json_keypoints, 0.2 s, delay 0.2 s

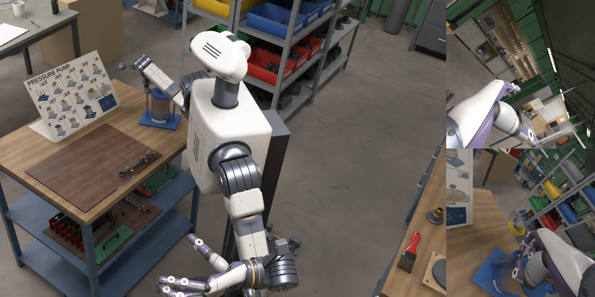R 134 -801 175, -8 2 -100, -34 -94 1, 6, tips 18 32 107, 20 61 109, 7 45 63, -10 43 56, -22 42 51. L 290 479 592, 74 -65 16, -66 -75 3, 96, tips 15 12 123, 21 -106 124, 4 -106 125, -13 -107 122, -28 -104 102. Base. Camera 437 986 1324, -29 -72 -63, -95 29 11
{"right": {"points": [144.0, -803.3, 294.5, 138.6, -788.6, 174.8, 129.8, -813.0, 175.0], "thumb": [17.8, 31.8, 106.6], "index": [20.1, 60.8, 108.7], "middle": [6.7, 44.7, 62.6], "ring": [-9.9, 43.2, 55.6], "little": [-21.8, 41.7, 50.6]}, "left": {"points": [200.8, 557.2, 572.8, 251.5, 435.6, 593.2, 328.3, 522.5, 590.2], "thumb": [15.0, 12.0, 123.1], "index": [21.1, -105.6, 124.2], "middle": [4.0, -106.2, 125.3], "ring": [-12.6, -106.9, 121.5], "little": [-28.2, -104.4, 102.2]}, "base": [0.0, 0.0, 0.000]}

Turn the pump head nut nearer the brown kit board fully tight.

{"right": {"points": [145.5, -805.3, 294.6, 140.5, -786.1, 174.9, 130.6, -820.3, 175.1], "thumb": [17.6, 25.7, 106.4], "index": [19.0, 67.0, 107.5], "middle": [6.7, 44.4, 70.0], "ring": [-9.9, 42.0, 60.9], "little": [-21.9, 40.5, 54.7]}, "left": {"points": [202.0, 555.2, 573.5, 252.8, 433.7, 593.6, 329.6, 520.6, 590.7]}}
